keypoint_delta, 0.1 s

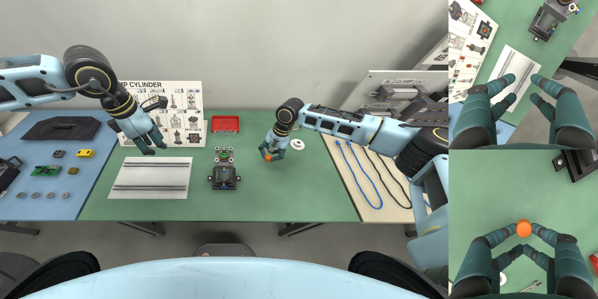R 193 539 359, -5 100 -7, -86 -1 52, 15, tips 19 -15 129, 19 17 131, -19 4 125, -19 -5 125. L -201 356 275, 12 99 7, 49 0 -87, 23, tips 18 19 131, 19 -20 131, -19 -19 131, -19 19 131. Base. Head 0 54. Camera 620, 0 81 58, 100 0 0

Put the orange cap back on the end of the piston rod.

R485422494485499507512500493t500535477i500450455m500465468r500535468 L500500500501500495497500503t500500500m500500500r500500500 B500500500
